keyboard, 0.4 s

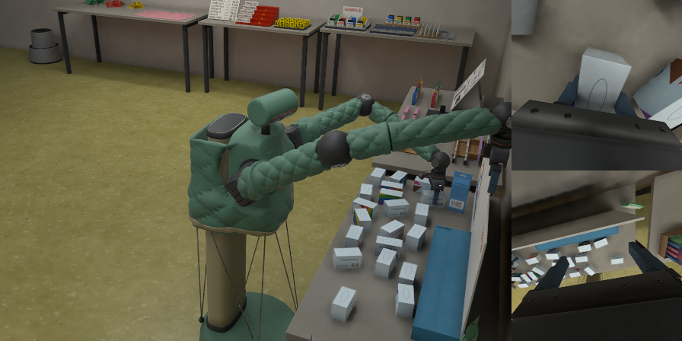R 734 754 1421, 0 100 0, -39 0 -92, 110. L 893 1298 2252, 0 100 0, 7 0 100, 54. Base. Camera 1334, 0 46 89, 100 -1 0

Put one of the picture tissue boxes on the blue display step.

R> a56 r10 w23 L> r44 x1
